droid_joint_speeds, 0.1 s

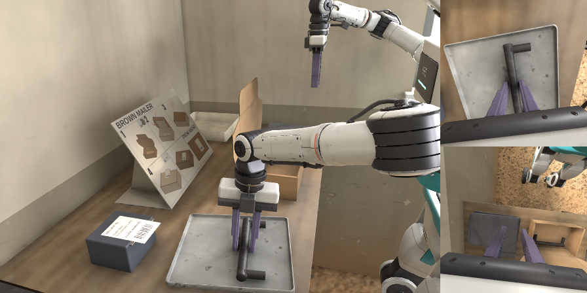R joints 120 55 -97 101 -70 104 -133, 429 -286 277, 0 0 -100, 0 100 0, 40. L joints 96 54 -114 90 -90 68 -41, 515 339 19, 9 2 -100, -97 -22 -9, 29. Torso joints 384. Base. Camera 328 921 537, 34 -85 -39, -93 -36 -5

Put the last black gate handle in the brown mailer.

[0.00, 0.00, 0.00, 0.00, 0.00, 0.00, -0.01, 0.69, 0.00, 0.00, 0.00, 0.01, 0.00, 0.02, 0.01, 1.00, 0.000, 0.000, 0.000, 0.00]
